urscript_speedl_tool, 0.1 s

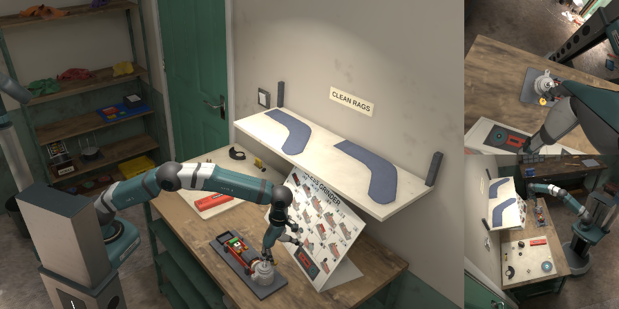R 161 1017 965, 56 82 7, -82 57 -8, 96, tips 15 -12 123, 21 106 124, 8 108 125. Base. Camera 1139, -1 54 84, 100 2 0

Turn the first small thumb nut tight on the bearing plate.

speedl(in_tool([0.000, 0.000, 0.000, 0.00, 0.00, 0.00]), a=5)
rq_move(0)
set_thumb([0.000, 0.000, 0.000])
set_index([0.000, 0.000, 0.000])
set_middle([0.000, 0.000, 0.000])
set_base([0.000, 0.000, 0.00])
